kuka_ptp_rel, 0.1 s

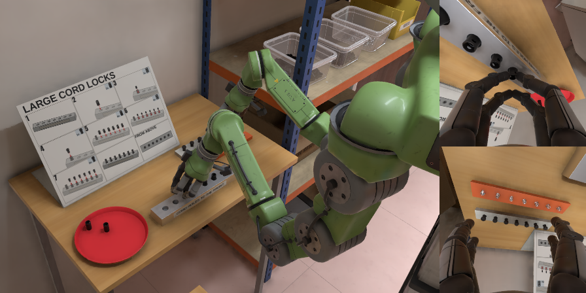R joints -1 -2 47 79 136 126 43, 591 -187 105, 39 2 -92, -6 100 0, 126, tips 18 -74 147, 18 74 147, -18 74 147, -18 -74 147. L joints -24 8 15 99 107 134 90, 544 101 55, 37 26 -89, -57 82 0, 8, tips 18 12 146, 18 -13 146, -18 -6 146, -18 5 146. Torso joints 671. Base. Camera -24 780 943, 42 -64 -64, -81 -58 4

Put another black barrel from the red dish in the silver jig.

L: PTP_REL {A1 0.04, A2 -0.03, A3 -0.05, A4 0.02, A5 0.10, A6 -0.12, A7 0.07}
L: GRIP(0.0)
L: SET_thumb({thumb_x 0.0, thumb_y 5.6, thumb_z 1.8})
L: SET_index({index_x 0.0, index_y -7.8, index_z 3.4})
L: SET_middle({middle_x 0.0, middle_y -6.9, middle_z 3.8})
L: SET_ring({ring_x 0.0, ring_y 7.4, ring_z 4.0})
